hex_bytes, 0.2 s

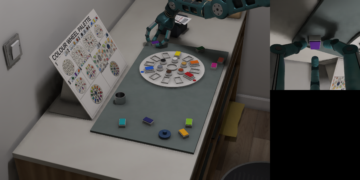R 64 1086 1913, -50 85 -16, -16 -27 -95, 42, tips 0 -29 152, 26 15 153, -25 14 152. Base. Camera 1121, -1 58 81, 100 3 0

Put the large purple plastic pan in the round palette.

803805806800800800B9B8008208007DE7EC80081F7F67FD800800800
